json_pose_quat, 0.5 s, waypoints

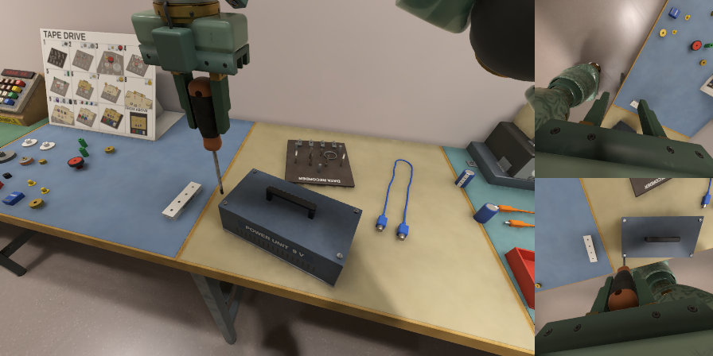R 487 81 1098, 0 1 -100, -29 -96 -1, 33. L 439 361 1124, 0 0 -100, 100 0 0, 50. Base. Head 0 43. Camera 204 0 1255, 73 0 -68, 0 -100 0
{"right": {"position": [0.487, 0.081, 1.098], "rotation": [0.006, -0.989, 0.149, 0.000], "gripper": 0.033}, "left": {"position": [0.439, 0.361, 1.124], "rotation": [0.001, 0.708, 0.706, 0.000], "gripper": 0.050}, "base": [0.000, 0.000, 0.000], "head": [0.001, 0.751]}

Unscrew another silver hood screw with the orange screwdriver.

{"right": {"position": [0.487, 0.080, 1.094], "rotation": [0.005, -0.942, 0.336, 0.004], "gripper": 0.000}}
